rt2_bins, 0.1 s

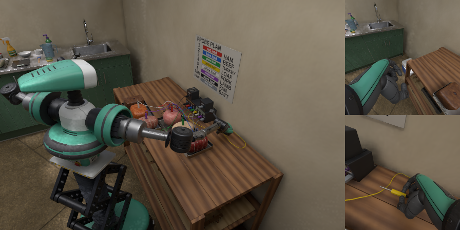R 527 -624 40, 25 31 -92, 79 -62 1, 1, tips 18 35 106, 19 56 108, 6 44 63, -10 41 56, -22 41 51. L 512 373 273, 35 -47 -81, -77 -64 4, 12, tips 17 -28 107, 17 -66 107, 7 -44 74, -10 -40 66, -21 -39 59. Base. Camera -543 -738 905, 75 32 -57, 39 -92 0

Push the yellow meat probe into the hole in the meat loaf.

0 127 130 139 124 127 131 255 128 128 128 128 128 128 128 128 128 128 129 128 128 128 128 128 128 128 128 128 128 223 128 128 128 128 128 128 128 128 128 128 128 128 128 128 128 128 128 128
